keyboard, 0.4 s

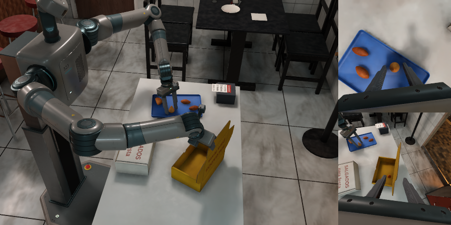R 150 1029 940, 29 85 44, 83 0 -55, 60. L 19 1351 1504, 14 98 -15, -75 0 -66, 59. Base. Camera 1371, 0 67 74, 100 0 0

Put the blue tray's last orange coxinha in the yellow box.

L> r1 x20
